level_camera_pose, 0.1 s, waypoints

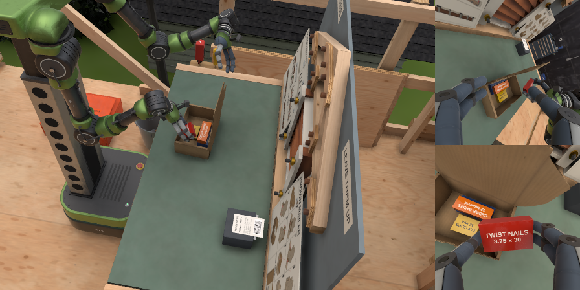R -39 1306 1041, 56 82 -13, 18 -28 -94, 75, tips 0 -47 146, 12 46 147, -12 45 147. L 109 1192 1303, 11 56 -82, -52 -68 -52, 69, tips 0 44 146, 12 -43 146, -12 -42 146. Base. Camera 1472, 5 80 60, 100 -6 0
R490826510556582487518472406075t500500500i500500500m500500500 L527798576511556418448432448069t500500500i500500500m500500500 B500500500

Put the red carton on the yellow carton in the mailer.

R493834527516599494490496401061t500510500i500493500m500492500 L527798576511556418449432447070i500499500
